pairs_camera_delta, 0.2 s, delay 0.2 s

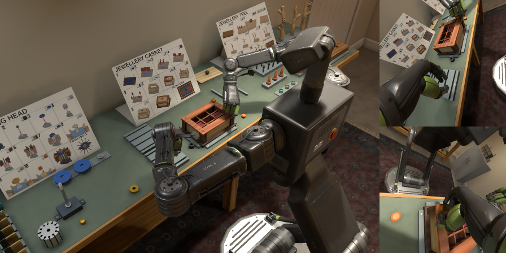R 193 -60 1629, -11 75 65, 16 66 -74, 14, tips 17 27 106, 17 67 108, 6 44 74, -10 40 66, -21 39 60. L -52 96 1392, 2 74 67, -13 66 -74, 13, tips 15 -33 124, 23 -61 125, 6 -61 126, -9 -40 66, -21 -39 59. Base. Camera 1125, -1 -75 -67

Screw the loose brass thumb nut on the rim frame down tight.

R: position x=+1 y=+2 z=+0 rotation rx=+2.9 ry=-19.9 rz=-17.9 grip=+1 thumb thumb_x=+0 thumb_y=+0 thumb_z=+0 index index_x=+0 index_y=+0 index_z=+0 middle middle_x=+0 middle_y=+0 middle_z=-1 ring ring_x=+0 ring_y=+0 ring_z=+0 little little_x=+0 little_y=+0 little_z=+0 | L: position x=+0 y=+1 z=+0 thumb thumb_x=+0 thumb_y=+1 thumb_z=+0 index index_x=+1 index_y=-1 index_z=+1 middle middle_x=+0 middle_y=+0 middle_z=+0 ring ring_x=+0 ring_y=+0 ring_z=+0 little little_x=+0 little_y=+0 little_z=+0 | base forward=+0 left=+0 turn_left=+0.0
